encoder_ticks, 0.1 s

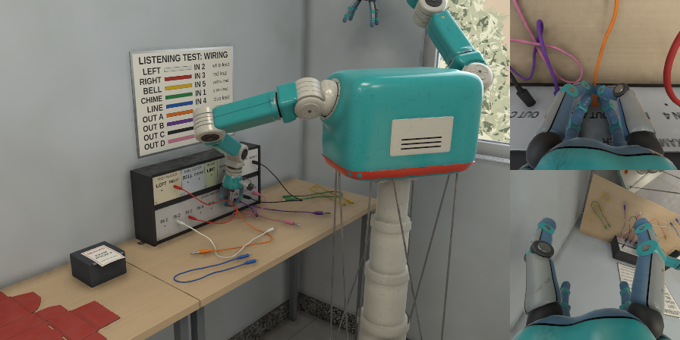R joints 136 27 -87 29 124 -114 -62, 479 -90 1488, 14 10 -98, -17 98 7, 126, tips 0 -73 123, 72 0 123, 0 72 123, -72 0 123. L joints 35 71 -67 98 60 -58 33, 402 445 826, 14 9 -99, -98 18 -12, 6, tips 0 6 120, 7 0 121, 0 -14 123, -14 0 123. Torso joints 550. Base. Camera -1316 776 1485, 93 -23 -29, -24 -97 -1
3591,2361,1054,2375,3457,746,1346,126,0,-73,123,72,0,123,0,72,123,-72,0,123,2448,2856,1289,3166,2725,1386,2422,6,0,6,120,7,0,121,0,-14,123,-14,0,123,550,0,0,2048

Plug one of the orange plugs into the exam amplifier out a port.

3591,2362,1055,2377,3457,746,1347,126,0,-73,123,72,0,123,0,72,123,-72,0,123,2447,2858,1290,3173,2717,1385,2430,7,0,14,122,14,0,121,0,-14,122,-13,0,122,550,0,0,2048
